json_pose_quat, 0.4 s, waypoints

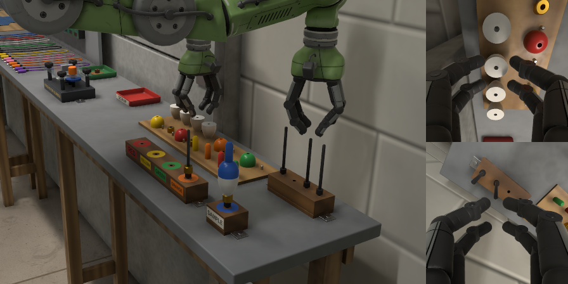R 623 -252 148, 0 0 -100, -61 79 -1, 15, tips 19 -15 147, 18 15 147, -18 15 146, -18 -15 146. L 624 170 61, 0 1 -100, -100 1 0, 30, tips 18 23 147, 18 -23 146, -18 -23 146, -18 23 146. Base. Camera -74 -1001 500, 50 79 -36, 85 -53 2
{"right": {"position": [0.623, -0.252, 0.148], "rotation": [0.002, -0.322, 0.947, -0.003], "gripper": 0.015, "thumb": [0.019, -0.015, 0.147], "index": [0.018, 0.015, 0.147], "middle": [-0.018, 0.015, 0.146], "ring": [-0.018, -0.015, 0.146]}, "left": {"position": [0.624, 0.170, 0.061], "rotation": [0.001, -0.703, 0.711, 0.003], "gripper": 0.030, "thumb": [0.018, 0.023, 0.147], "index": [0.018, -0.023, 0.146], "middle": [-0.018, -0.023, 0.146], "ring": [-0.018, 0.023, 0.146]}, "base": [0.000, 0.000, 0.000]}

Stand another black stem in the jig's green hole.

{"right": {"position": [0.624, -0.253, 0.144], "rotation": [0.002, -0.322, 0.947, -0.002], "thumb": [0.019, -0.016, 0.146], "index": [0.018, 0.016, 0.147], "ring": [-0.018, -0.016, 0.146]}, "left": {"position": [0.625, 0.171, 0.061], "rotation": [0.003, -0.704, 0.710, 0.002], "gripper": 0.031, "middle": [-0.018, -0.022, 0.146]}}
